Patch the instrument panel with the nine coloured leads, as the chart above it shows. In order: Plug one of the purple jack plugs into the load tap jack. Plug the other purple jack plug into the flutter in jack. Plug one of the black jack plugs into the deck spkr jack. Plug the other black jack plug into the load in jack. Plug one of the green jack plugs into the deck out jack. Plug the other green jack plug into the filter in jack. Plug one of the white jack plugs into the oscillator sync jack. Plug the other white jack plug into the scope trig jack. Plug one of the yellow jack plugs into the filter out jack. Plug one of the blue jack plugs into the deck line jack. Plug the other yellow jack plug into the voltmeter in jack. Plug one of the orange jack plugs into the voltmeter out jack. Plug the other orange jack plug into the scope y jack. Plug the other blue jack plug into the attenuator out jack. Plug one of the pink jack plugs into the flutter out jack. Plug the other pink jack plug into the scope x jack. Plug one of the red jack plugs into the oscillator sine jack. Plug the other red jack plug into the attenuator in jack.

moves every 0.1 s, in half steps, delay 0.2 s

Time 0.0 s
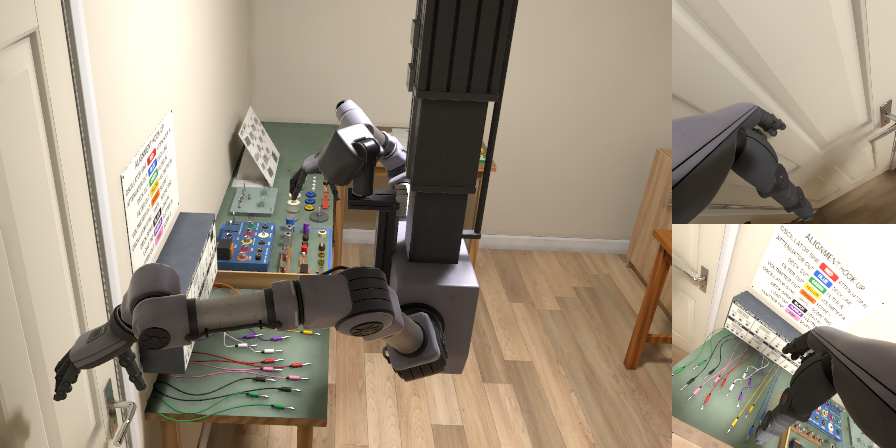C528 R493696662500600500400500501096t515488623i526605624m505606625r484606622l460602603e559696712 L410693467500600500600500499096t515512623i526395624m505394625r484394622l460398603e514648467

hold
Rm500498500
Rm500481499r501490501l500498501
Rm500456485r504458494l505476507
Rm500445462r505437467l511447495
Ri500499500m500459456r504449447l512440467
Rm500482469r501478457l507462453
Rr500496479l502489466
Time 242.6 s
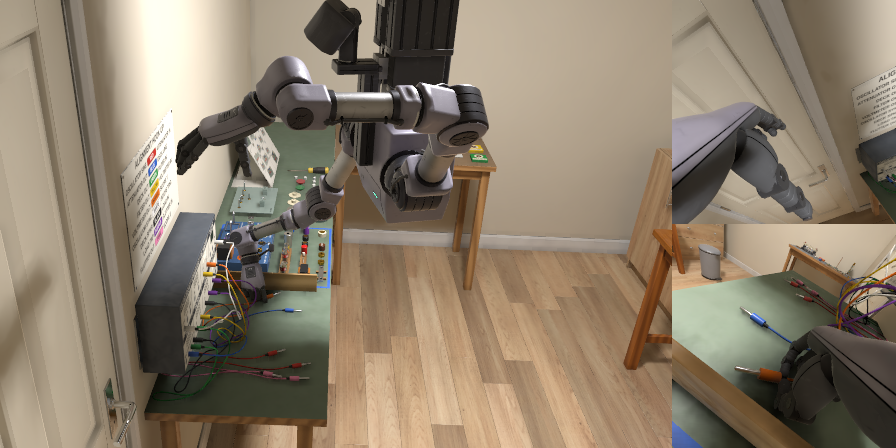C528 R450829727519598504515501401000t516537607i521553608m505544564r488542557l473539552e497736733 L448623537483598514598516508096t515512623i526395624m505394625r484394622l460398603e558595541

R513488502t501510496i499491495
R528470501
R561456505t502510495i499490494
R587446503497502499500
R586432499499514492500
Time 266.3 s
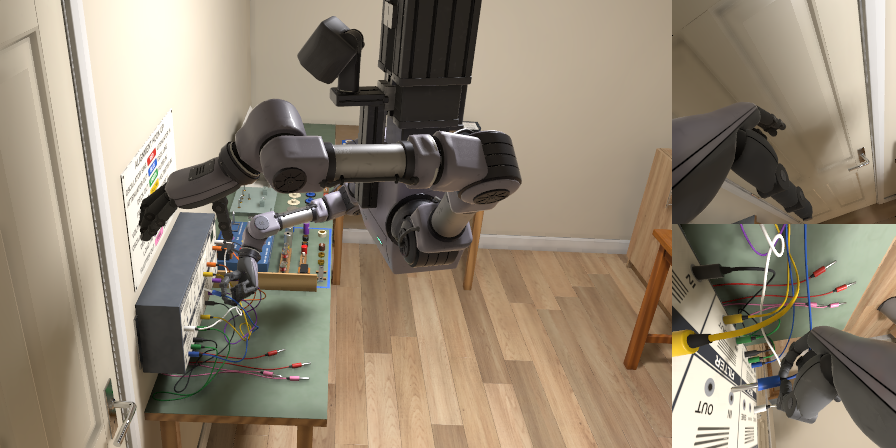C528 R430769643442507419544586476000t513538608i521552610m505545563r488543556l472540551e523718709 L448623476483598514598516508096t515512623i526395624m505394625r484394622l460398603e558595480

hold
R501500502
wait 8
R491500497494512496500
R481500494491524490500
R479502494493518492500
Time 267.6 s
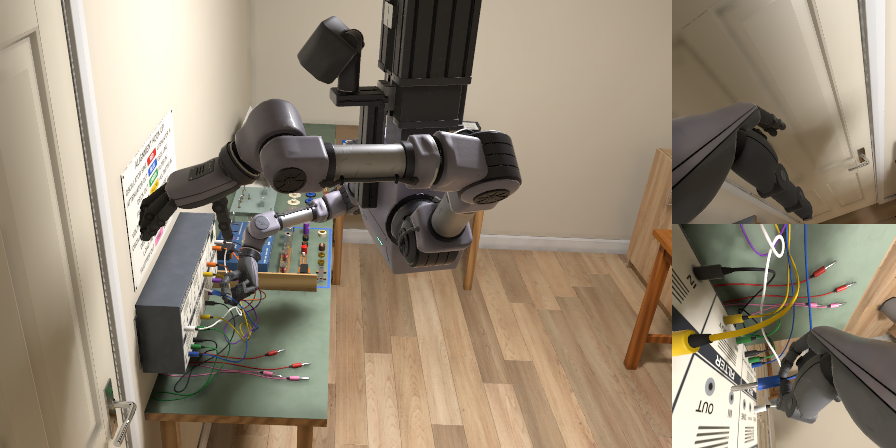C528 R430769643442507419544586476000t513538608i521552610m505545563r488543556l472540551e523718709 L448623476483598514598516508096t515512623i526395624m505394625r484394622l460398603e558595480

R480500498
R484500501500502500500
R489500499
R491500499
R491500503
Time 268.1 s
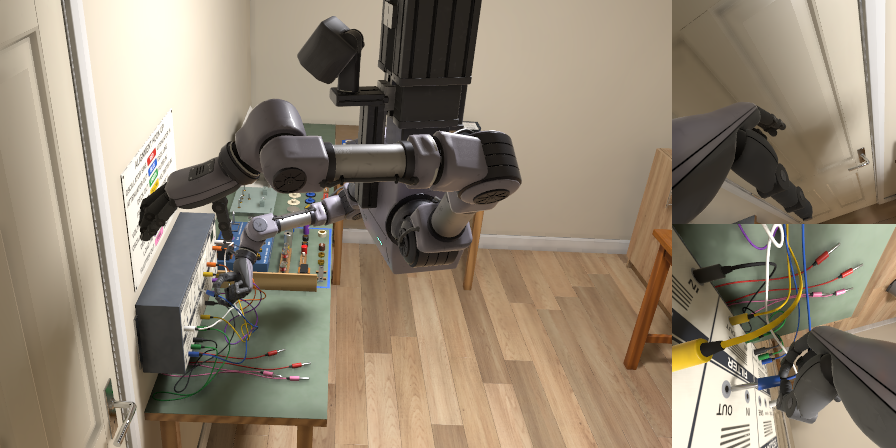C528 R425769643434507425545583467000t513538608i521552610m505544563r488543556l472540551e522722706 L448623476483598514598516508096t515512623i526395624m505394625r484394622l460398603e558595480

R496498512500496500500
R503498522502492499500
R501496529503490503500
R496496533504490505500t503507497i499493496
R491496530504490505500i499492495
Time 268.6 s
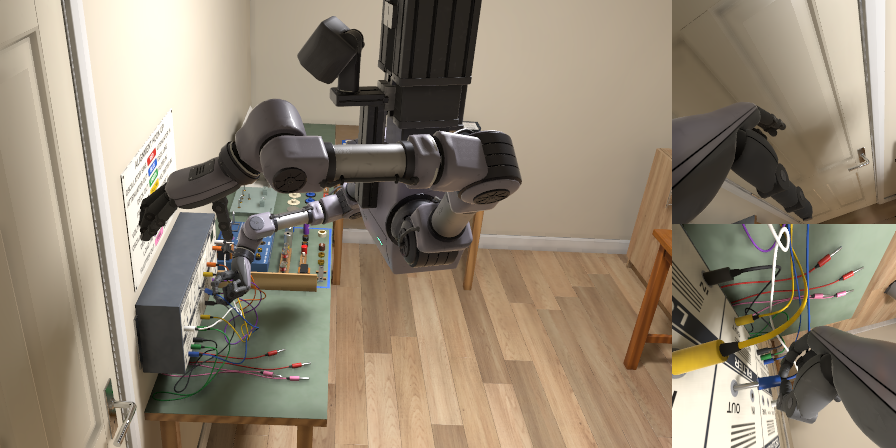C528 R424769646436507423546583470000t513538608i521552610m505544563r488543556l472540551e520718709 L448623476483598514598516508096t515512623i526395624m505394625r484394622l460398603e558595480

R487494523504490507500t504509496i499491494
R487494513504494505500t504510495i499490493
Rt504510495i499488492
Rt504511494i499487491
R496498501
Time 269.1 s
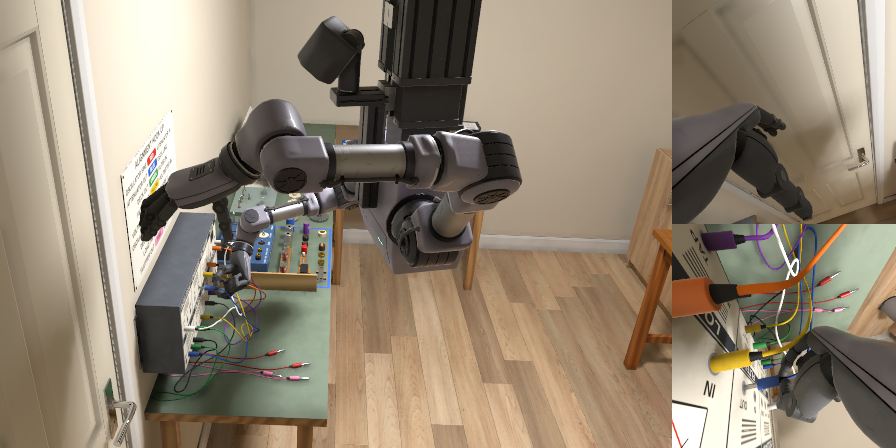C528 R423768651442507419545586475000t513539608i521553610m505544563r488543556l472540551e517715711 L448623476483598514598516508096t515512623i526395624m505394625r484394622l460398603e558595480

hold
hold
R489498499
R485496499501500502500
R478494497501500504500
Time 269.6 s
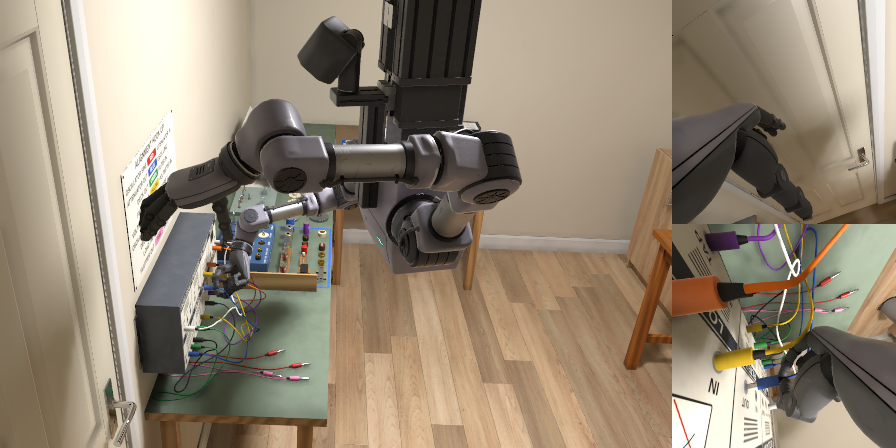C528 R423768651442507419545586476000t514539608i521553610m505544563r488543556l472540551e517716711 L448623476483598514598516508096t515512623i526395624m505394625r484394622l460398603e558595480

R474492498
R468488498499500504500
R468488498
R472490497
R471488495501502504500
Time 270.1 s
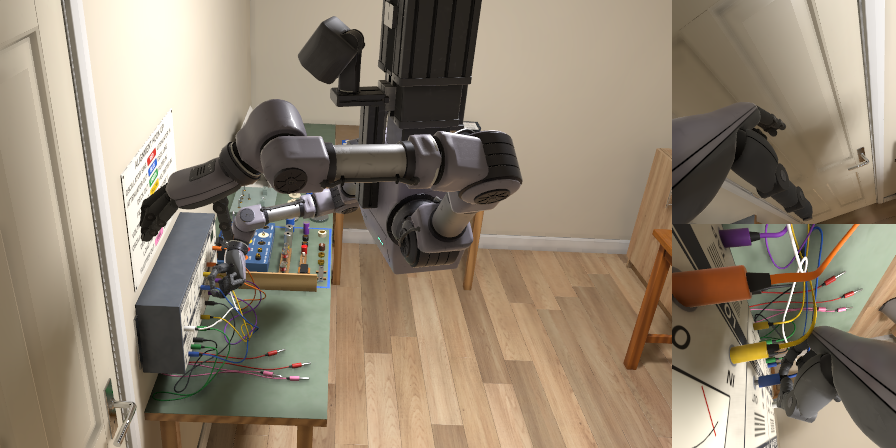C528 R419768651442507419544586476000t514541606i521554611m505545563r488543556l472540551e514718709 L448623476483598514598516508096t515512623i526395624m505394625r484394622l460398603e558595480

R473488496
R476488497500500506500
R483494499499500504500
R491500503500500500500
R499504504
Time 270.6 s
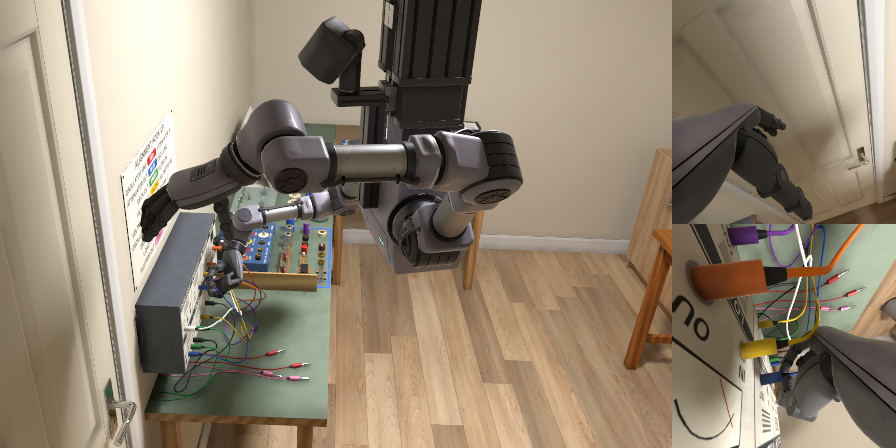C528 R418767651442507419543587476000t514542605i522555610m505545563r488543556l472540551e514719708 L448623476483598514598515508096t515512623i526395624m505394625r484394622l460398603e558595480

R508504504500500500500
R507504502
hold
hold
R504502501t503509497
